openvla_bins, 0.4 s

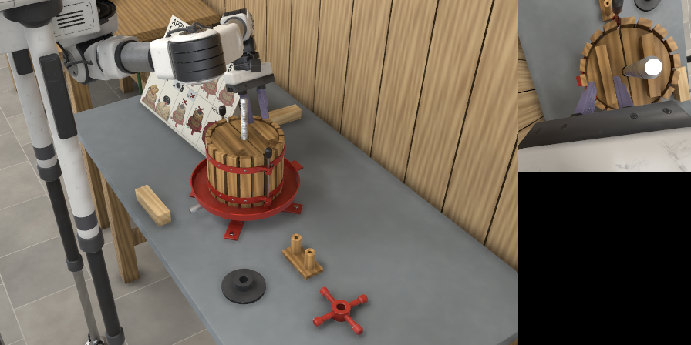R -4 -138 1499, 20 93 30, -85 32 -42, 32. Base. Camera 1048, 0 -79 -61

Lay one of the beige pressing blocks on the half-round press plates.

148 96 138 134 104 115 140 128 128 128
